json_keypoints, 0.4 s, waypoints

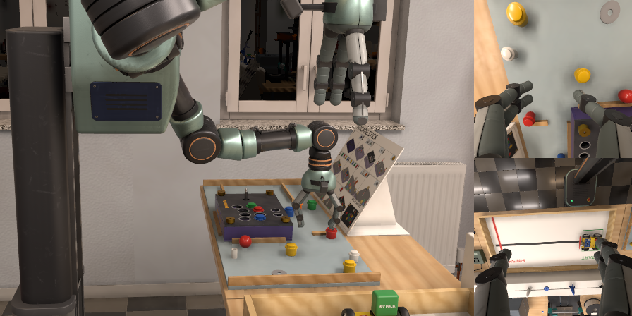R 330 -400 534, 0 0 -100, 0 100 0, 126, tips 0 -75 146, 12 74 147, -12 74 147. L 512 387 97, 0 0 -100, -99 12 0, 63, tips 0 41 146, 12 -39 147, -12 -39 146. Base. Camera 101 -1175 649, 12 97 -23, 99 -12 2
{"right": {"points": [330.3, -399.4, 654.2, 330.1, -472.6, 534.3, 330.0, -326.5, 534.1], "thumb": [0.0, -74.9, 145.6], "index": [11.5, 73.7, 146.7], "middle": [-11.5, 73.7, 146.7]}, "left": {"points": [511.4, 386.9, 217.4, 470.5, 392.3, 97.4, 552.8, 382.2, 97.5], "thumb": [0.0, 40.7, 145.7], "index": [11.5, -39.2, 146.6], "middle": [-11.5, -39.4, 146.3]}, "base": [0.0, 0.0, 0.000]}

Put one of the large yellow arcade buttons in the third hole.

{"right": {"points": [330.8, -400.2, 654.0, 330.6, -473.1, 533.9, 330.6, -327.0, 534.0]}, "left": {"points": [567.6, 256.1, 201.5, 526.6, 263.8, 81.5, 608.4, 247.9, 81.5], "thumb": [0.0, 40.4, 145.7], "index": [11.5, -40.0, 146.6], "middle": [-11.5, -39.8, 146.3]}, "base": [-0.1, 0.1, 0.000]}
